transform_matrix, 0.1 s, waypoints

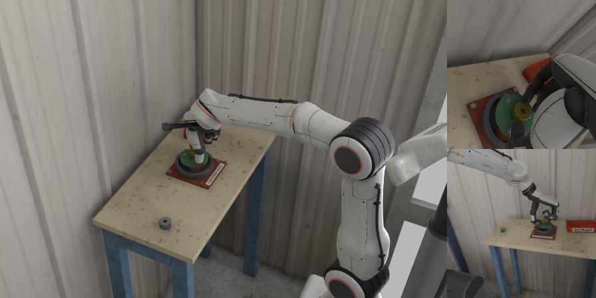R 594 -229 800, 1 1 -100, 58 -82 -1, 21, tips 24 37 155, 24 97 157, 9 62 105, -14 57 94, -30 55 85. Camera 17 874 1880, 31 -70 -65, -91 -42 2
matrix: 0.815 0.579 0.009 0.594 0.579 -0.815 0.013 -0.229 0.015 -0.005 -1.000 0.800; gripper: 0.021; thumb: 0.024 0.037 0.155; index: 0.024 0.097 0.157; middle: 0.009 0.062 0.105; ring: -0.014 0.057 0.094; little: -0.030 0.055 0.085

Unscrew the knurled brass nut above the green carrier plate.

matrix: 0.995 0.096 0.007 0.595 0.096 -0.995 0.006 -0.229 0.007 -0.006 -1.000 0.800; thumb: 0.024 0.035 0.155; index: 0.023 0.097 0.157; little: -0.029 0.055 0.085
